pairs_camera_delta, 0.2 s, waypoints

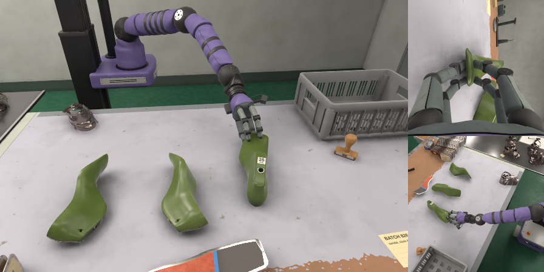R 148 2 825, 25 83 -50, -3 -51 -86, 6, tips 18 -22 145, 18 0 143, -18 1 144, -18 -23 145. Camera 528, 0 -83 -56

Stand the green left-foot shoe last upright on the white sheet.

position x=+14 y=-34 z=+51 rotation rx=+0.1 ry=+0.3 rz=+0.2 grip=-6 thumb thumb_x=+0 thumb_y=+22 thumb_z=-10 index index_x=+0 index_y=-26 index_z=-18 middle middle_x=+0 middle_y=-28 middle_z=-21 ring ring_x=+0 ring_y=+33 ring_z=-15
